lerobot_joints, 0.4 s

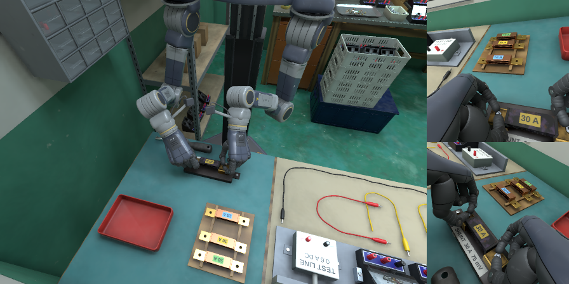R joints 26 23 -35 100 44 -87 -5, 461 -60 35, -21 32 -93, 84 55 0, 0, tips 18 35 106, 19 56 108, 7 45 63, -10 41 57, -22 41 52. L joints -23 12 -12 111 -25 -89 69, 463 37 36, 20 -31 -93, -84 -55 0, 0, tips 18 -36 106, 18 -56 108, 7 -45 63, -10 -41 57, -22 -41 52. Torso joints 521. Base. Camera 847 106 633, -62 -17 -77, -25 97 0
{"right_j1.pos": 25.8, "right_j2.pos": 23.5, "right_j3.pos": -34.7, "right_j4.pos": 100.2, "right_j5.pos": 44.1, "right_j6.pos": -86.8, "right_j7.pos": -4.9, "right_grip.pos": 0, "right_thumb_x.pos": 17.9, "right_thumb_y.pos": 35.1, "right_thumb_z.pos": 106.3, "right_index_x.pos": 18.9, "right_index_y.pos": 55.8, "right_index_z.pos": 108.3, "right_middle_x.pos": 6.7, "right_middle_y.pos": 44.5, "right_middle_z.pos": 63.4, "right_ring_x.pos": -9.6, "right_ring_y.pos": 41.3, "right_ring_z.pos": 56.9, "right_little_x.pos": -21.6, "right_little_y.pos": 40.9, "right_little_z.pos": 51.6, "left_j1.pos": -23.1, "left_j2.pos": 12.2, "left_j3.pos": -12.2, "left_j4.pos": 111.0, "left_j5.pos": -24.6, "left_j6.pos": -89.5, "left_j7.pos": 69.1, "left_grip.pos": 0, "left_thumb_x.pos": 17.5, "left_thumb_y.pos": -35.7, "left_thumb_z.pos": 106.0, "left_index_x.pos": 18.4, "left_index_y.pos": -56.3, "left_index_z.pos": 108.4, "left_middle_x.pos": 6.7, "left_middle_y.pos": -44.5, "left_middle_z.pos": 63.2, "left_ring_x.pos": -10.2, "left_ring_y.pos": -41.0, "left_ring_z.pos": 57.2, "left_little_x.pos": -21.6, "left_little_y.pos": -40.7, "left_little_z.pos": 51.6, "t1.pos": 521.1, "forward.pos": 0.0, "left.pos": 0.0, "turn_left.pos": 0.0}

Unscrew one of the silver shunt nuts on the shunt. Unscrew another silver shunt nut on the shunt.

{"right_j1.pos": 20.6, "right_j2.pos": 12.4, "right_j3.pos": -36.2, "right_j4.pos": 112.6, "right_j5.pos": 14.4, "right_j6.pos": -80.7, "right_j7.pos": 26.8, "right_grip.pos": 3, "right_thumb_x.pos": 17.9, "right_thumb_y.pos": 32.1, "right_thumb_z.pos": 106.2, "right_index_x.pos": 18.8, "right_index_y.pos": 58.6, "right_index_z.pos": 108.6, "right_middle_x.pos": 6.7, "right_middle_y.pos": 43.4, "right_middle_z.pos": 64.5, "right_ring_x.pos": -9.6, "right_ring_y.pos": 40.7, "right_ring_z.pos": 57.9, "right_little_x.pos": -20.9, "right_little_y.pos": 40.2, "right_little_z.pos": 52.1, "left_j1.pos": -11.9, "left_j2.pos": 11.0, "left_j3.pos": -6.8, "left_j4.pos": 112.1, "left_j5.pos": 5.3, "left_j6.pos": -81.1, "left_j7.pos": 29.0, "left_grip.pos": 3, "left_thumb_x.pos": 17.6, "left_thumb_y.pos": -32.2, "left_thumb_z.pos": 106.4, "left_index_x.pos": 18.4, "left_index_y.pos": -59.1, "left_index_z.pos": 108.4, "left_middle_x.pos": 6.7, "left_middle_y.pos": -44.1, "left_middle_z.pos": 63.5, "left_ring_x.pos": -10.0, "left_ring_y.pos": -40.8, "left_ring_z.pos": 57.3, "left_little_x.pos": -21.2, "left_little_y.pos": -40.7, "left_little_z.pos": 51.4, "t1.pos": 521.0, "forward.pos": 0.0, "left.pos": -0.1, "turn_left.pos": 0.0}
